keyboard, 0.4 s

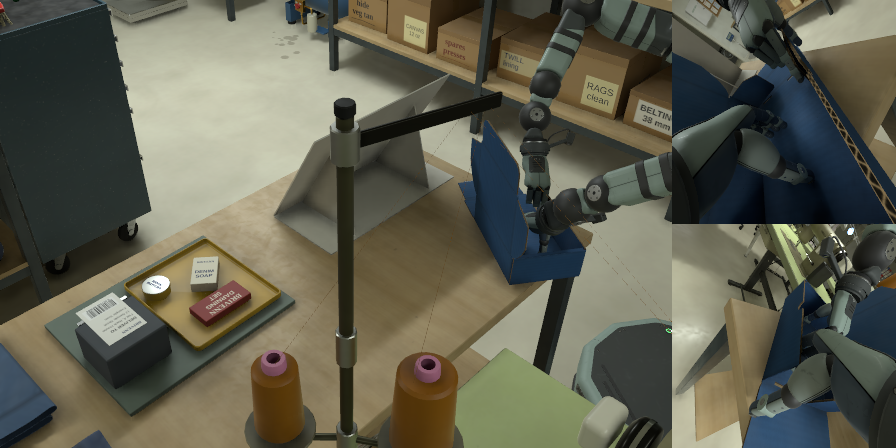R 447 962 1299, 4 100 -6, -10 -5 -99, 59, tips 13 -8 103, 12 89 104, 5 37 62, -8 34 56. L 400 973 1165, -2 100 -1, 43 0 -90, 70, tips 12 -1 106, 17 -79 106, 3 -86 105, -11 -84 102. Base. Camera 1808, -1 61 79, 100 1 0

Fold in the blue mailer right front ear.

R> a32 r2 w24 k1 e8 l6 L> x15 thumb 1 -3 0 index 1 1 0 middle 0 1 0
